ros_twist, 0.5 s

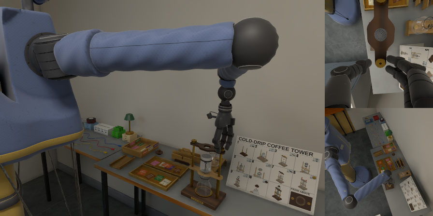R 680 -507 310, 1 0 -100, 100 7 1, 38, tips 0 -31 177, 15 30 178, -15 30 178. Base. Camera -183 -968 735, 68 69 -25, 71 -70 2

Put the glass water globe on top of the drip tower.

twist: {linear: {x: 0.018, y: 0.009, z: 0.076}, angular: {x: -0.20, y: -0.23, z: 0.80}}
gripper: {position: 0.097}
thumb: {thumb_x: 0.000, thumb_y: -0.062, thumb_z: 0.000}
index: {index_x: 0.000, index_y: 0.064, index_z: 0.000}
middle: {middle_x: 0.000, middle_y: 0.063, middle_z: 0.000}
cmd_vel: {linear: {x: 0.000, y: 0.000}, angular: {z: 0.000}}
